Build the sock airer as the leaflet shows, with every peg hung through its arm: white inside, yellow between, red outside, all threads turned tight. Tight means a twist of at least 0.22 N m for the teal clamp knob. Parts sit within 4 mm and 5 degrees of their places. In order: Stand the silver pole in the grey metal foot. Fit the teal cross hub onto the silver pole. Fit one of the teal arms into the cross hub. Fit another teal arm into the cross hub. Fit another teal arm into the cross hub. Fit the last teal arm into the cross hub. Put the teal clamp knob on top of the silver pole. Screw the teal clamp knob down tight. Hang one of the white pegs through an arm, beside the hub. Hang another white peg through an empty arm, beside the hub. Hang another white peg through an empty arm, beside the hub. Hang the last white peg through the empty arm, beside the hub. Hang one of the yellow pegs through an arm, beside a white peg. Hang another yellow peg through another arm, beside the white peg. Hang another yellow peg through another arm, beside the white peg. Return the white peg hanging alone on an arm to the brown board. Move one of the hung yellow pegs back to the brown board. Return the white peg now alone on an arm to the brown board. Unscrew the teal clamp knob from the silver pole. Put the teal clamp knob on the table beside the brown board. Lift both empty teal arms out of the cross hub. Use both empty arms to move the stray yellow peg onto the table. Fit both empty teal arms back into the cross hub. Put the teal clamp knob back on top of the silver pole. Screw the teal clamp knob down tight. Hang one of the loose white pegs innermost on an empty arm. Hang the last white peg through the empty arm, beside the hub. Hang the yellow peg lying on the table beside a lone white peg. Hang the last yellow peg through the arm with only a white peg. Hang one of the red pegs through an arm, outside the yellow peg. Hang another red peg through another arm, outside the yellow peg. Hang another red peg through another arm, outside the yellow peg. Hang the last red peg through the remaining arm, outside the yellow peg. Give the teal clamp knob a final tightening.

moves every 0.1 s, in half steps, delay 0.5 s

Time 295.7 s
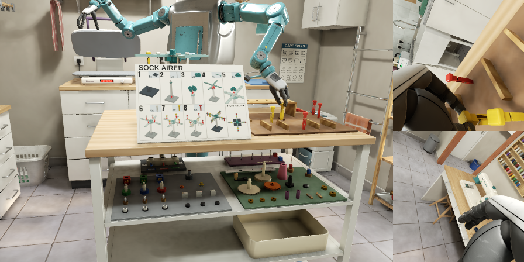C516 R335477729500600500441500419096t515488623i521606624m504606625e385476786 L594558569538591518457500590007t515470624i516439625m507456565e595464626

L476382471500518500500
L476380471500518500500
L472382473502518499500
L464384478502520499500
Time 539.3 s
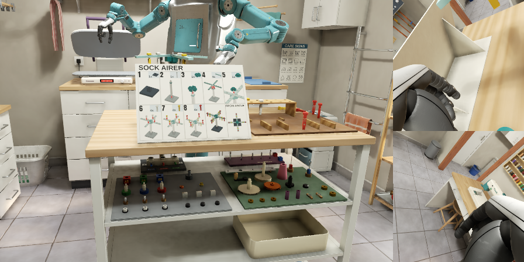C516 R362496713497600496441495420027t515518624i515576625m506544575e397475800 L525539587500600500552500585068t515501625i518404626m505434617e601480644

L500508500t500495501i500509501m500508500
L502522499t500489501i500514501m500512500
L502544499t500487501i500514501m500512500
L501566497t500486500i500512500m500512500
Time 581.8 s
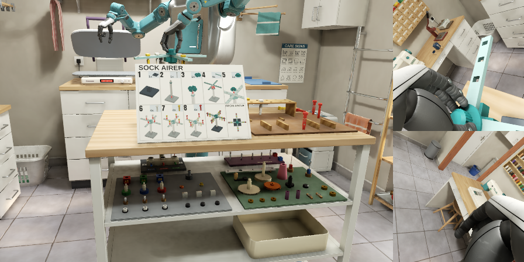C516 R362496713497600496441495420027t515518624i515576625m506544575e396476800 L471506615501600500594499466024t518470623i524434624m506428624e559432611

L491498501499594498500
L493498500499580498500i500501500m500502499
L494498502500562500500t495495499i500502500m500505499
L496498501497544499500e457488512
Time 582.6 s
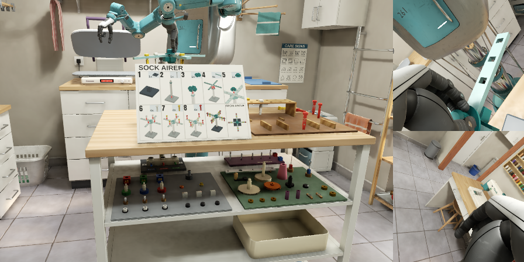C516 R362496713497600496441495420027t515518624i515576625m506544575e396476800 L471506615500600501488501401014t521464622i523439624m506430624e531446611

hold
L496500501497508499500t498486495i499505499m500511496
L497500499497524499500t499479492i498508497m499515495
L497500499500536500500t499478491
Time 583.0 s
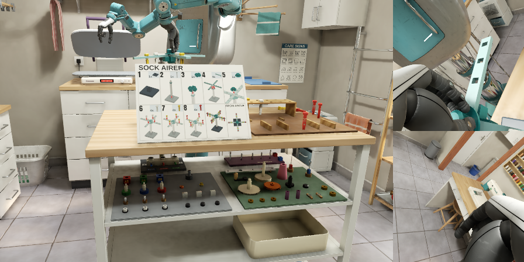C516 R362496713497600496441495420027t515518624i515576625m506544575e396476800 L471506615500600501474501404013t519464623i523442623m506430625e526445612

L498500501500542500500m499516494
L497500502497544499500t498480491m500517494
L497498502497546499500t498481491i500506498m500513495e467488512
L496498501497546499500
L494498502497546499500i499508497m500510496
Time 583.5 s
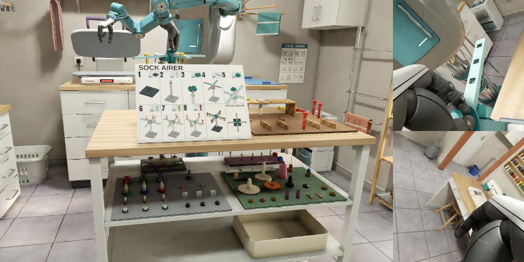C516 R362496713497600496441495420027t515518624i515576625m506544575e396476800 L471506615500600500463500407008t520461622i522446623m506430625e524445613

L494498502500544500500t497483492i498509497
L494498502500544500500
L495498503497546499500i498510496m500509497
L495498503497546499500t497484492i499512496
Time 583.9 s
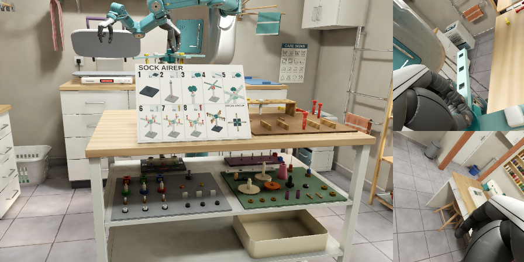C516 R363496713497600496441495420027t515518624i515576625m506544575e396476800 L471506615500600501436501424000t521455621i523445623m505437623e518445615

L493500504498546501500m500508498e486478507
L493500504498546501500e485468510
L493500504498544501500t497485493i497514495m500506498e487472509
L495500503498540501500t497485493m500506498
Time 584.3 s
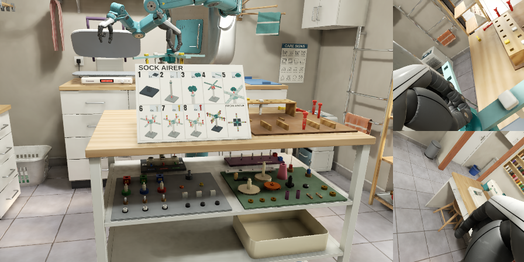C516 R363496713497600496441495420027t515518624i515576625m506544575e396476800 L471506615500600501415501448000t522452620i523444624m505440622e514444616

L495500503498530501500t497485493
Li496516494m500505498
Lt498485493m500505498
Lt498485492i495517493
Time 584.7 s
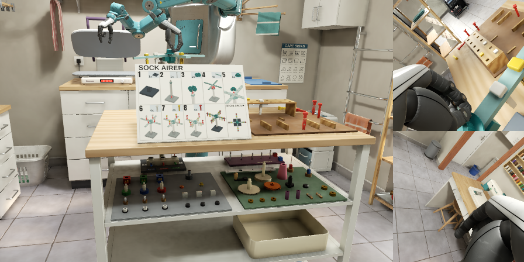C516 R362496713497600496441495420027t515518624i515576625m506544575e396476800 L471506615500600501402500478000t521450619i525443625m505444622e512440618

Lm500506497
Lt498486492i496516494m500505497
Lt497497498i499510497m500499500
Lt496518503i501495499m500488502
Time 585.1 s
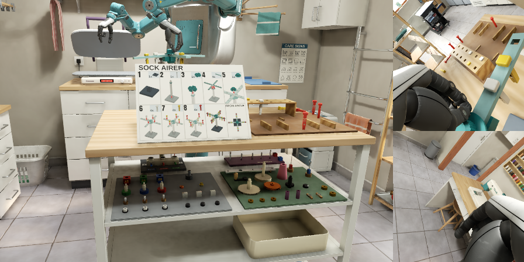C516 R362496713497600496441495420027t515518624i515576625m506544575e396476800 L471506615500600501400500495000t521448620i525442626m506446622e512438618

Lt495529505i500490500m500483503
Lt495531505i500490500m501484503
Lt493535505i500490500
Lt492532503
L494502506499502498500t491524500m500499500
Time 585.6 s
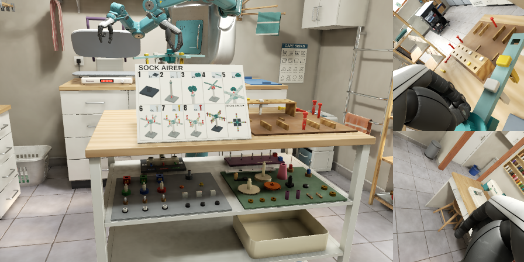C516 R362496713497600496441495420027t515518624i515576625m506544575e396476800 L471506615500600500400500495000t520448620i524441626m506446622e512438618

Lt494510499
Lt500494500
Lt503488501
Lt503489501
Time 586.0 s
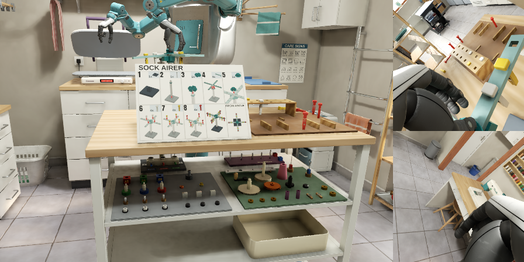C516 R363496713497600496441495420027t515518624i515576625m506544575e396476800 L471506615499600500400500494025t520470623i524431626m507429625e512438618

hold
Lt501497500
hold
hold
